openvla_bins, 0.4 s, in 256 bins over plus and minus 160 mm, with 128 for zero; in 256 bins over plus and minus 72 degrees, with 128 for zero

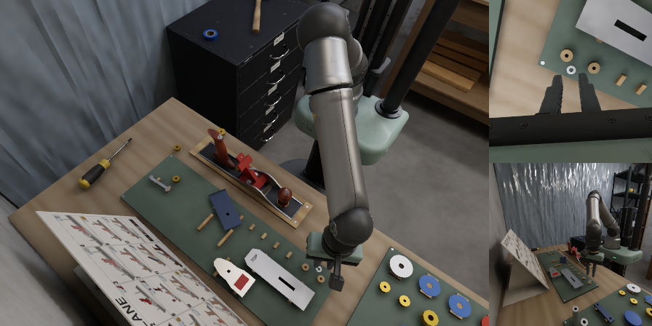R 190 241 770, -2 58 82, -99 -14 7, 20. Base. Camera 1639, 3 -57 -82

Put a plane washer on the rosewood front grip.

126 140 143 128 128 128 40 128 128 128
